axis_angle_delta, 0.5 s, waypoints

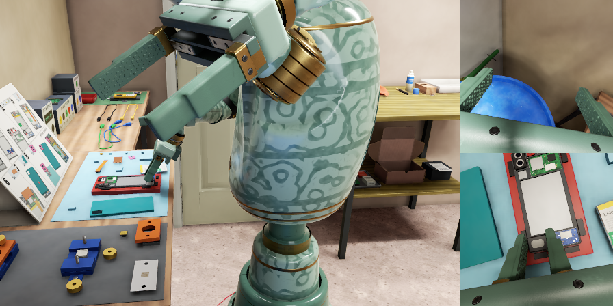R 384 -117 44, 49 8 -87, 16 -99 0, 25. L 203 610 451, 70 52 -50, 61 -79 2, 110. Base. Camera 113 918 531, 4 -93 -37, -100 -4 1

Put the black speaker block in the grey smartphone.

right position: 0.0 0.0 -0.4; rotation: 0.84 0.19 0.51 0.1; gripper: 1.9
left position: 0.0 0.0 0.0
base: 0.0 0.0 0.0
